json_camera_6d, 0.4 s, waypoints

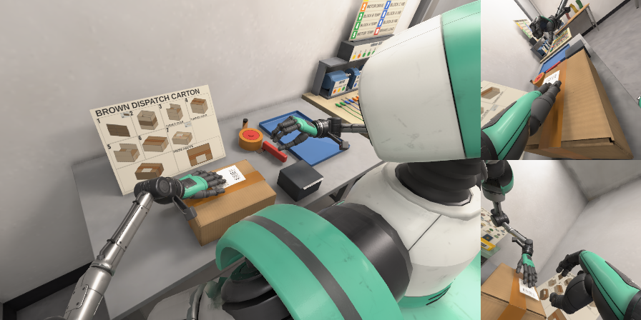R 126 -56 805, -83 54 12, -45 -54 -71, 40, tips 15 19 124, 24 74 125, 6 74 126, -10 40 66, -22 39 59. L -121 135 763, 3 63 77, -63 61 -48, 28, tips 56 -104 74, 26 -143 97, 2 -151 104, -18 -145 97, -40 -123 85. Base. Camera 692, 7 -74 -66
{"right": {"position": [0.126, -0.056, 0.805], "rotation": [0.318, 0.648, -0.692, -0.449, -0.540, -0.712], "gripper": 0.040, "thumb": [0.015, 0.019, 0.124], "index": [0.024, 0.074, 0.125], "middle": [0.006, 0.074, 0.126], "ring": [-0.010, 0.040, 0.066], "little": [-0.022, 0.039, 0.059]}, "left": {"position": [-0.121, 0.135, 0.763], "rotation": [0.772, 0.478, -0.418, -0.635, 0.609, -0.476], "gripper": 0.028, "thumb": [0.056, -0.104, 0.074], "index": [0.026, -0.143, 0.097], "middle": [0.002, -0.151, 0.104], "ring": [-0.018, -0.145, 0.097], "little": [-0.040, -0.123, 0.085]}, "base": [0.000, 0.000, 0.000]}

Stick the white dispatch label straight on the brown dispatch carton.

{"right": {"position": [0.126, -0.056, 0.807], "rotation": [0.318, 0.647, -0.693, -0.449, -0.541, -0.711], "gripper": 0.040, "thumb": [0.015, 0.019, 0.125], "index": [0.024, 0.074, 0.125], "middle": [0.006, 0.074, 0.126], "ring": [-0.010, 0.040, 0.066], "little": [-0.021, 0.038, 0.059]}, "left": {"position": [-0.111, 0.137, 0.769], "rotation": [0.766, 0.479, -0.429, -0.643, 0.578, -0.503], "gripper": 0.026, "thumb": [0.056, -0.104, 0.074], "index": [0.026, -0.143, 0.097], "middle": [0.007, -0.146, 0.110], "ring": [-0.017, -0.145, 0.097], "little": [-0.040, -0.123, 0.085]}, "base": [0.000, 0.000, 0.000]}
